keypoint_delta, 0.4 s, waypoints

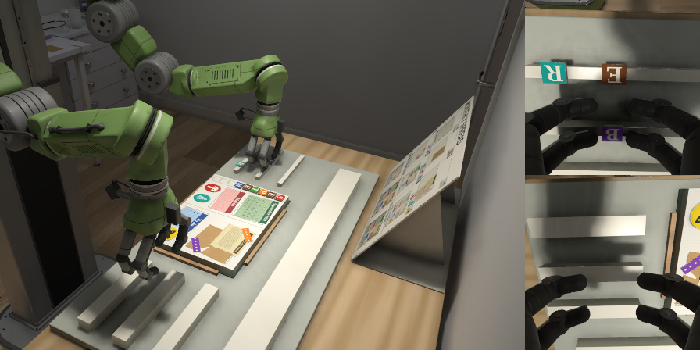R -160 553 584, 0 100 0, 43 0 91, 47, tips 18 -31 131, 18 32 131, -18 32 130, -18 -31 131. L 35 631 1077, 0 100 0, 43 0 90, 28, tips 19 22 131, 18 -22 131, -18 -22 131, -18 22 131. Base. Camera 657, 2 53 85, 100 -5 0

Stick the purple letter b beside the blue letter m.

R500500500499500496502500504t500500499i500500500m500500500r500500500 L500500500496500490505500510t500495500i500507500m500507500r500493500 B500500500
